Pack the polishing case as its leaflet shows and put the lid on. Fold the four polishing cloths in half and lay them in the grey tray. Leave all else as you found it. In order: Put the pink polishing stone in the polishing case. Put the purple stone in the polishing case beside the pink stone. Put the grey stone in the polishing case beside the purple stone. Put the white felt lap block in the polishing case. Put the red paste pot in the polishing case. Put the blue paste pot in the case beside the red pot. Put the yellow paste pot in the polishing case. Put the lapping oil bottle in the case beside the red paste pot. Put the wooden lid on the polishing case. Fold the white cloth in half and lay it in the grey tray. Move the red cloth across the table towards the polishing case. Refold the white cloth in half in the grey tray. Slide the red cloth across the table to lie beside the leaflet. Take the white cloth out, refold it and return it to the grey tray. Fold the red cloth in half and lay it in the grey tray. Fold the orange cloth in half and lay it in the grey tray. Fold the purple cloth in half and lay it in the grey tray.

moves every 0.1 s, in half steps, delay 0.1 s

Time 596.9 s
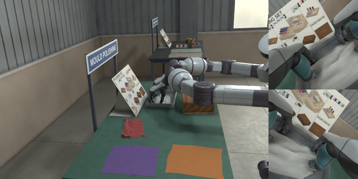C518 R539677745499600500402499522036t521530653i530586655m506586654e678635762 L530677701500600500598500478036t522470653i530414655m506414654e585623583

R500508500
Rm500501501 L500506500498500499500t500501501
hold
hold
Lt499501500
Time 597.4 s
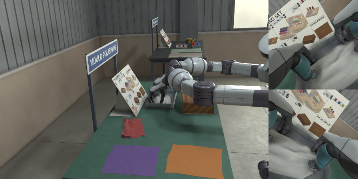C518 R539677745499600500402499522036t521530653i530586655m506586654e678635762 L530677701500600500598500478036t522470653i530414655m506414654e585623583

hold
Lt499500500i499501499
Rt500503500i500496500m500497500 Lt500496500i500505500m500504500
R499506502500500500500t500504500i500495500m500496500 Lt500495500m500505500
Rt500504500i500495500 L497508500i500504500m500505500
R500508500t500504500i500495500m500496501 Lt500496500i500506500m500505500
R500508500t500504500i500495500m500496501 Lt500496500m500505500
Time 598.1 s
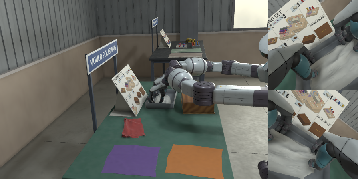C518 R539677745498600500402498522029t522533653i530582655m506582654e678635762 L530677701500600500598500478027t521466653i530418655m506418654e585623583

Ri500495500m500496500 Lt500495500i500505500m500505500
Rt500504500i500495500m500496500 Lt500495500i500506500m500505500
Rt500504500i500495500m500496500 Lt500495500i500506500m500505500
Rt500504500i500494500m500496501 Lt500494500i500506500m500505500
Rt500504500i500494500m500496501 L499506502t500494500i500507500m500505500
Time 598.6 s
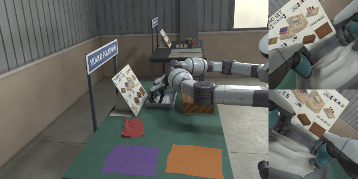C518 R539677745498600500402498522017t522538653i530575655m506575654e678635762 L530677701500600500598500478014t521461654i530426655m506426655e585623583

Rt500505500i500494500m500496501 L500508500t500494500i500507500m500505500
Rt500505500i500493499m500495500 Lt500494499i500508499m500505500
Rt500505500i500493499m500495500 Lt500494500i500508499m500505500
Rt500506499i500494499m500495500 Lt500494500m500505500
Rt500506499i500494499m500496500 Lt500499500m500506500
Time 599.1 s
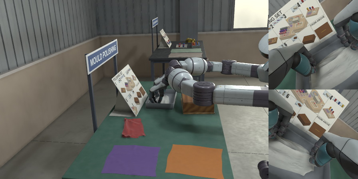C518 R539677745498600500402498522004t522543654i530566655m506567654e678635762 L530677701500600500598500478000t521454654i530434655m506433655e585623583

Rt500504499m500495500 L497508500t501491497i499508497m500504498
Ri499498499m500501500 Lt501481494i499514495m501507497
Rt500513497i499492497m500498499 Lt502472490i499519492m501508495
R499508502t502521493i499486494m500495497 Lt503471489i499520492m501509495
Rt502525491i499483493m501493497
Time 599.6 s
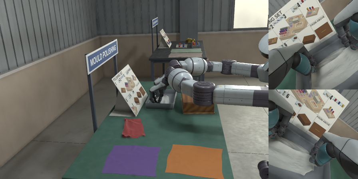C518 R539677745499600500402499522000t522545654i530564655m506563654e678635762 L530677701500600500598500478000t522454654i532436656m506437655e585623583

Rt502525491i499482493 Li492516493
Li491513494
hold
Rt502525490m500495497 L498508499i494515494
Li498517493
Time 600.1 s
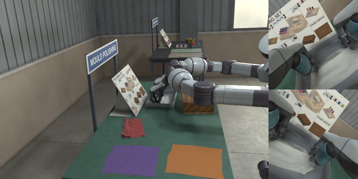C518 R539677745499600500402499522000t522546654i533563655m507561653e678635762 L530677702500600500598500478000t518452653i530438655m505437654e585623583

Lt508474490
Rm500495498
hold
R500506503 L498506499
R500502503 L499504502
R500496503 L500498503
R502490501501500498500 L502490504
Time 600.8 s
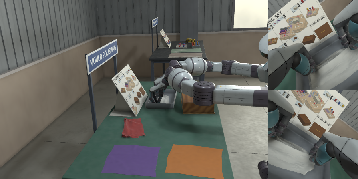C518 R539677745499600500402499522000t522547653i533563655m506560653e678635762 L530677702500600500598500478000t515452653i526437655m505436655e585623583

R503480500 L503482502500502500500
R504474498 L504474501
R504470498 L504470498
R504472498 L504470501
R504472498 L504472501
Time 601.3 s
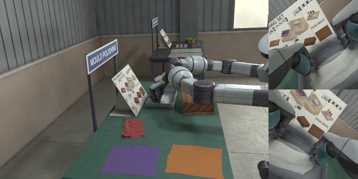C518 R540672745499600500402499522000t522547653i533563655m506560653e678634762 L530672702500600500597500477000t515452653i526437655m505435655e585621583

R504472498 L504472501
R504470498 L503472500
R504468498 L503470500e502474504
R504470498 L504470498e501476506
R504470498 L506470499e502478501
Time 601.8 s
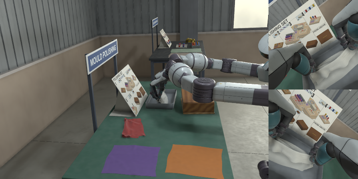C518 R541665745499600500402499521000t522547653i533563655m506560653e678631762 L531665702500600501597500477000t515452653i526437655m505435655e585617583

R506472499 L506472499497498500500
R506470499e502484501 L506470499
R506470499 L506470499
R507470497 L508472499
R507472497 L507472500
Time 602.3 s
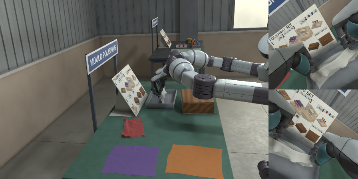C518 R542657744499600500402499521000t522547653i533563655m506560653e679628763 L533657702500600500597500478000t515452653i526437655m505435655e585612583

R506472499 L506472499
R506472499 L506472499
R506472499 L506472499
R506474499 L506476499
R504480498 L503480500
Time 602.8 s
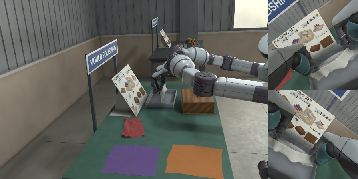C518 R544650744499600500402499521000t522547653i533563655m506560653e679627763 L534650701500600500597500478000t515452653i526437655m505435655e585609582

R502486497 L503486500
R501490498 L503490500
L503494500
R502498501
hold
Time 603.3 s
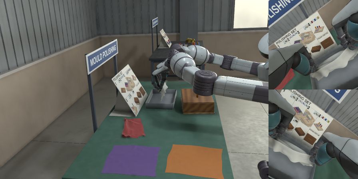C518 R545647744499600500402499521000t522547653i533563655m506560653e679626763 L535647701500600500597500478000t515452653i526437655m505435655e585607582

R500500500
R498500499503502500500
hold
hold
R501498498503498500500 L500496497497502500500
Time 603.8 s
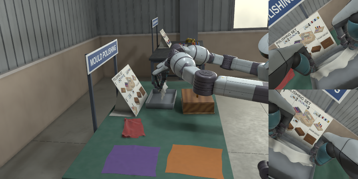C518 R545647744499600500402499521000t522547653i533563655m506560653e679626763 L535647701500600500597500477000t515452653i526437655m505435655e585607582

R501494496503496500500 L499492494497504500500
R501486488503494500500 L498486486499506502500
R498482479501492498500 L499484477500508500500
R497484466501490498500e491490496 L498484464500510500500e489492453
R497488456501492498500e488490496 L496488453500508500500e490494444
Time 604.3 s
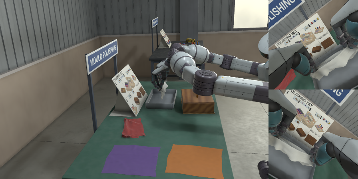C518 R545644742499600501402499517000t522547653i533563655m506560653e678625762 L535645699499600500596501473000t515452653i526437655m505435655e585607579

R497492444e485494494 L494492442e488496438
R495494438e481498492 L493496437e488498433
R492498431e480502491 L493498429
R493500429e478500490 L493500427
R493500427e476500488 L493500427
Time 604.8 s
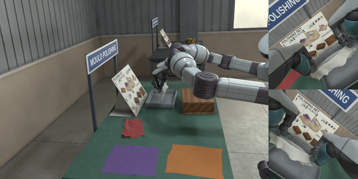C518 R543642728500600501401499514000t522547653i533563655m506560653e673623761 L534643685499600500595501470000t515452653i526437655m505435655e582605564

R493498427e470498487 L493498427
R494498428e469500485 L493498427
R494500428e471500485 L493500427
R492496428e468496483 L493496427498502499500
R493498429e467496481 L494498425
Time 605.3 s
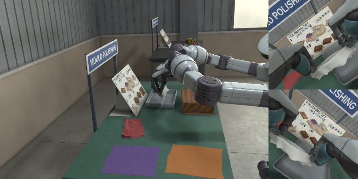C518 R542642709500600501401500514000t522547653i533563655m506560653e666623757 L532642667499600500595501470000t515452653i526437655m505435655e580606546

R494502428e467500481 L494500425
R493496427e466498479 L491498425
R494498428e464498478 L493498427
R494498428e464496478 L494498425
R497504427e468498480 L496502426
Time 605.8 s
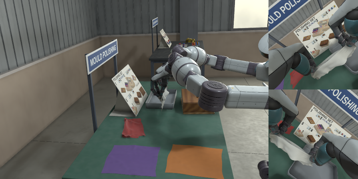C518 R540642691500600501401500514000t522547653i533563655m506560653e657622752 L531642648499600500595501469000t515452653i526437655m505435655e582607529

R499502428 L498504426
R503508429 L503506426
R506510429 L506510426
R510514429 L507512427e521512432
R511516432 L510516429e524508431
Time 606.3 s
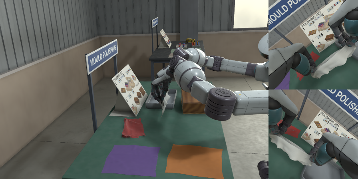C518 R540643673500600501401500514000t522547653i533563655m506560653e648622745 L531643630499600500595501469000t515452653i526437655m505435655e585610511

R512516430 L513516429e525512432
R512516430 L513518429e527514433
R512516430 L512516428e530512433
R514518432 L510516429e531512434
R517522434 L514520432e533514435
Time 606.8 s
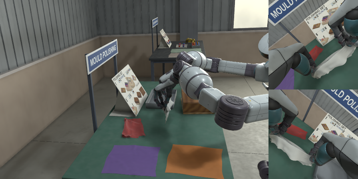C518 R543647655500600501401500514000t522547653i533563655m506560653e640623739 L534647612499600499595501469000t515452653i526437655m505435655e592613495

R521524439 L520526436e535516436
R528534446 L527534443e534518441
R533538457 L534540455e531518449
R535542471 L533542470
R533538484500500500500e509516509 L533538481
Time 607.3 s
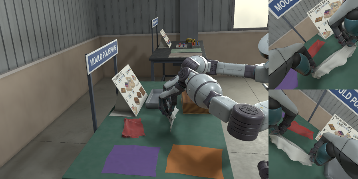C518 R549654640500600501401500514000t522547653i533563655m506560653e634626733 L540654597499600500595501469000t515452653i526437655m505435655e600617480

R530534492e510514510 L528532488
R523528494e509512509 L523528492
R518524495e505512506 L517524493
R512516496 L511516495
R507510500 L507510497
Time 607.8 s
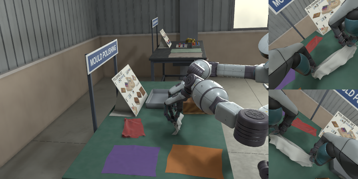C518 R556662637500600501401499514000t522547653i533563655m506560653e635630734 L546662594499600499595501469000t515452653i526437655m505435655e603620475

hold
hold
hold
R504502501 L504502498
R510506500 L510504497
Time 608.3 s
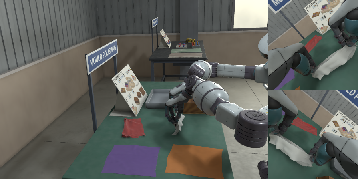C518 R557663636500600501401500514000t522547653i533563655m506560653e636630734 L547663594499600499595500469000t515452653i526437655m505435655e604621475

R517508500 L515508496
R523512499 L522512496
R529514496 L529516493
R533518494 L533518491
R536518494 L536518491
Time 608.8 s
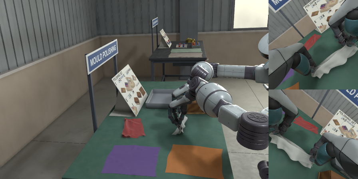C518 R562665635500600501401500514000t522547653i533563655m506560653e637632735 L553666593499600499595501469000t515452653i526437655m505435655e605622473

R538518495e510506510 L536516491
R538516495e511504512 L537516492
R538514495e509504509 L537516492
R539514493e507508507 L537516492
R539512493e507506507 L537512492
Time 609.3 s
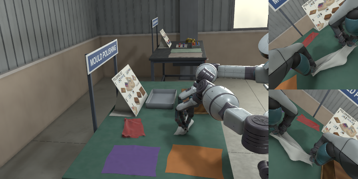C518 R571670633500600501401500514000t522547653i533563655m506560653e639634737 L562670590499600499595501469000t515452653i526437655m505435655e608624469

R539512493e508506510 L540510491
R541510494e505506506 L540510491
R542510493e505506506 L539510490
R540510491e504506505 L539510490
R539510493e504506505 L539508490
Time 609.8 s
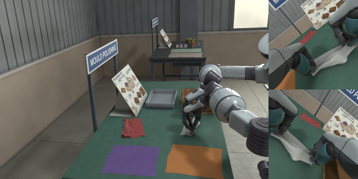C518 R581672631500600501401499514000t522547653i533563655m506560653e640635738 L571672588499600499595501469000t515452653i526437655m505435655e611625466

R539512493e502508504 L540510491
R539512493e502506504 L539512490
R539512493 L539512490
R533508494 L535510492
R528508495 L529508493
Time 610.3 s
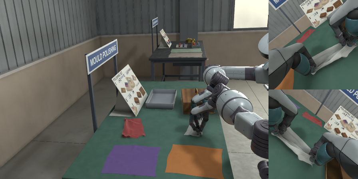C518 R591675629500600501401500514000t522547653i533563655m506560653e640637738 L581675586499600499595501469000t515452653i526437655m505435655e614626462

R519506497 L521506495
R516504499 L512504496
R507502500500500500500 L507504497
L503502500
hold
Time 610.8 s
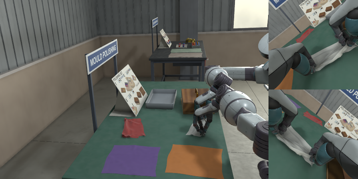C518 R595676628500600501401500514000t522547653i533563655m506560653e640638738 L585676585499600499595501469000t515452653i526437655m505435655e616627461

hold
R502500501500498500500t502521492i496485494m500498498 L500500500501500498500t509477492i503516494m501507496
Rt501509496i497497497m500507500 Lt508491497i503502499m501498498e502492497
Rt500494499i498513500m500516501 Lt506507499i502488500m500488499
R499500502t500489500i499516500m500516501 Lt504512500i500482500m500485500
Rt500486501i499516499m500514501 Lt504514501i500481499m500487501
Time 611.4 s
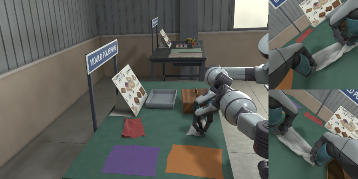C518 R595676628500600501401499513004t522546652i530570655m506571653e641638738 L586676585500600500595500470003t520454652i530433655m506428654e616626461

Rt500492501i500507499m500507501 Lt501508501i500490500
Ri500502500 Lt500502500i500498500m500498500
L500500500
Rt500501500i500499500
Ri500499500
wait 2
R500496500 L500494500
